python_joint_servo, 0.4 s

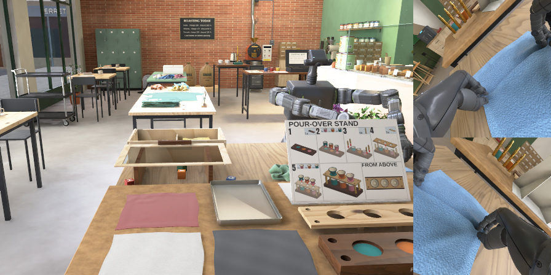R joints 97 -10 -94 26 -110 52 -144, 745 49 818, 4 2 -100, 99 14 4, 0, tips 17 45 121, 23 58 126, 5 55 125, -13 49 121, -28 52 109. L joints 107 31 -112 59 85 -42 32, 737 252 818, 3 0 -100, -100 6 -3, 0, tips 15 -38 125, 22 -52 126, 1 -51 125, -13 -47 121, -28 -49 109. Torso joints 175. Base. Camera 2404 -723 1391, -97 2 -26, 2 100 0
right.servo_j([1.698, -0.174, -1.635, 0.454, -1.915, 0.905, -2.512])
right.gripper.move(0.000)
right.move_thumb(0.017, 0.045, 0.121)
right.move_index(0.023, 0.058, 0.126)
right.move_middle(0.005, 0.055, 0.125)
right.move_ring(-0.013, 0.049, 0.121)
right.move_little(-0.028, 0.052, 0.109)
left.servo_j([1.866, 0.546, -1.959, 1.024, 1.487, -0.736, 0.553])
left.gripper.move(0.000)
left.move_thumb(0.015, -0.038, 0.125)
left.move_index(0.022, -0.052, 0.126)
left.move_middle(0.001, -0.051, 0.125)
left.move_ring(-0.013, -0.047, 0.121)
left.move_little(-0.028, -0.049, 0.109)
torso.move(0.175)
base.move(0.000, 0.000, 0.000)

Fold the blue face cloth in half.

right.servo_j([1.751, -0.162, -1.616, 0.477, -1.888, 0.965, -2.527])
right.move_thumb(0.021, 0.077, 0.101)
right.move_index(0.019, 0.032, 0.114)
right.move_middle(0.005, 0.043, 0.119)
right.move_little(-0.027, 0.052, 0.109)
left.servo_j([1.911, 0.565, -1.931, 1.044, 1.508, -0.799, 0.526])
left.move_thumb(0.021, -0.083, 0.099)
left.move_index(0.018, -0.025, 0.113)
left.move_middle(0.005, -0.039, 0.119)
